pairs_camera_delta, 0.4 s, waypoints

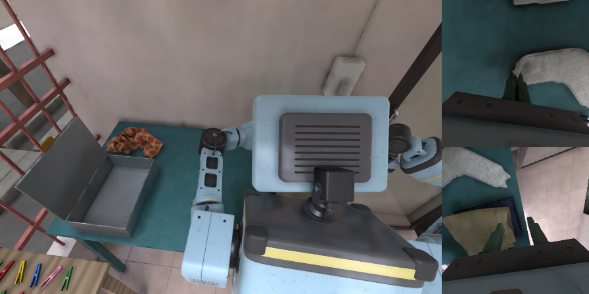R 526 114 811, -2 67 74, 99 11 -7, 49. L 269 88 1046, 5 68 73, 99 7 -14, 4. Base. Camera 1569, 2 -68 -74

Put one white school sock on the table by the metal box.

R: position x=+0 y=+0 z=+0 | L: position x=-9 y=-106 z=-110 rotation rx=-0.2 ry=+2.4 rz=-2.3 grip=-3 | base forward=+0 left=+0 turn_left=+0.0
